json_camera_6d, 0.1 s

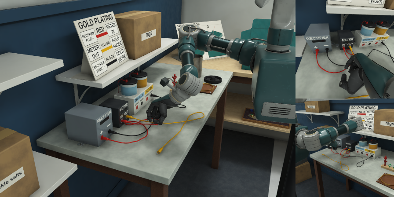R 19 101 1128, -35 93 4, -54 -24 81, 8, tips 17 31 106, 18 64 108, 7 43 74, -10 40 66, -21 39 59. Base. Camera 614, -1 -92 -40
{"arm": {"position": [0.019, 0.101, 1.128], "rotation": [-0.765, -0.264, -0.587, -0.538, -0.238, 0.808], "gripper": 0.008, "thumb": [0.017, 0.031, 0.106], "index": [0.018, 0.064, 0.108], "middle": [0.007, 0.043, 0.074], "ring": [-0.010, 0.040, 0.066], "little": [-0.021, 0.039, 0.059]}, "base": [0.000, 0.000, 0.000]}

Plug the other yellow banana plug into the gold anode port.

{"arm": {"position": [0.040, 0.123, 1.103], "rotation": [-0.622, -0.180, -0.762, -0.728, -0.227, 0.647], "gripper": 0.007, "thumb": [0.016, 0.031, 0.106], "index": [0.018, 0.064, 0.108], "middle": [0.007, 0.043, 0.074], "ring": [-0.010, 0.040, 0.066], "little": [-0.022, 0.039, 0.058]}, "base": [0.000, 0.000, 0.000]}
